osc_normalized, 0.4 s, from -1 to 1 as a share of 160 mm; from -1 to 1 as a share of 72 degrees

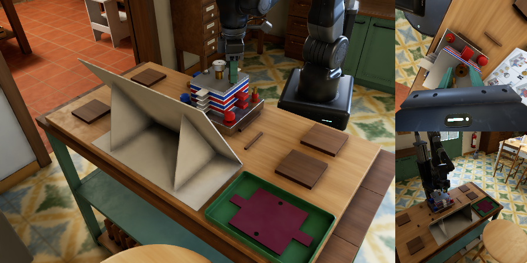R 408 -229 172, 0 0 -100, 93 37 0, 39. Base. Camera 1228 34 645, -71 -34 -62, -39 92 -6

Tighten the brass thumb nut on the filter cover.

[0.002, -0.001, -0.002, 0.002, 0.004, 0.039, 1.00, 0.000, 0.000, 0.000]
